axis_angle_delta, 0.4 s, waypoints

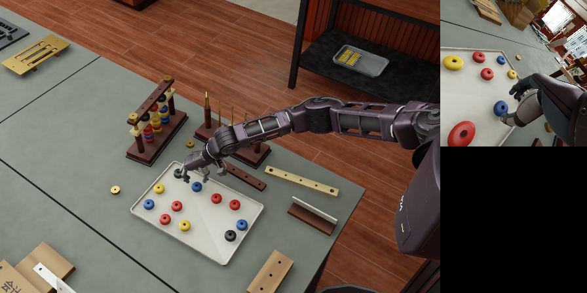R 640 -174 54, -1 0 -100, 99 14 -1, 39, tips 12 14 105, 20 65 106, 5 65 106, -9 34 55, -19 34 49. Base. Camera 366 533 1061, 18 -64 -75, -97 -26 -1

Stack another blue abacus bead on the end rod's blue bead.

position: 0.0 0.1 -3.5; rotation: 0.46 -0.89 -0.07 0.4; gripper: 2.6; thumb: 0.0 0.5 0.0; index: 0.0 -0.7 0.0; middle: 0.0 -0.7 0.0; ring: 0.0 0.0 -0.1; little: 0.1 -0.1 0.1
